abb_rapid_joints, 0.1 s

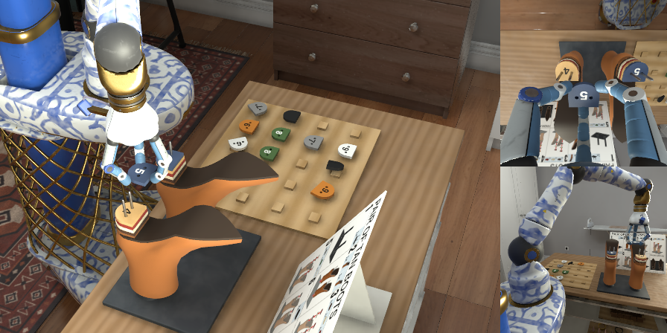R joints 38 28 -25 78 13 76 -121, 372 -414 290, 1 0 -100, 54 84 1, 40, tips 0 -28 146, 24 14 146, -24 14 146. Torso joints 445. Base. Camera 882 -1193 1100, -27 70 -66, 94 35 -2
MoveAbsJ [38.2,28.1,-25.4,78.1,13.4,76.0,-121.2], vmax, fine, tool0;
g_MoveTo 39.6;
Set_thumb [0.0,-27.6,145.8];
Set_index [24.3,14.0,145.9];
Set_middle [-24.1,13.6,146.4];
Set_torso [445.4];
Set_base [0.0,0.0,0.0];

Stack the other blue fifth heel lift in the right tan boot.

MoveAbsJ [41.8,31.0,-25.1,75.5,14.3,75.5,-124.1], vmax, fine, tool0;
g_MoveTo 24.7;
Set_thumb [0.0,-13.7,140.6];
Set_index [5.9,4.7,137.2];
Set_middle [-4.7,2.7,137.3];
